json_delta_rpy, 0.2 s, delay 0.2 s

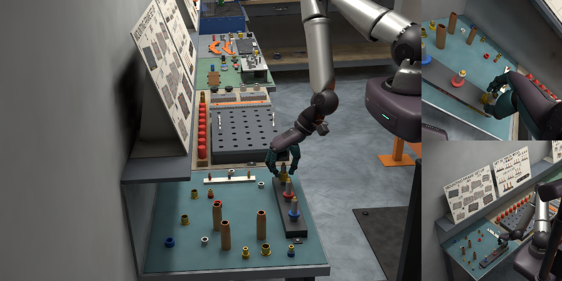R 383 -49 70, 0 1 -100, 100 -5 0, 27, tips 14 25 124, 24 67 126, 6 67 125, -10 42 56, -22 42 51. Base. Camera 651 1075 753, -5 -89 -45, -100 8 -6

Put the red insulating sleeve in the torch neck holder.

{"arm": {"position": {"x": 27.1, "y": 10.6, "z": 16.3}, "grip": 0.36, "little": {"little_x": 0.3, "little_y": -0.1, "little_z": 2.4}}}
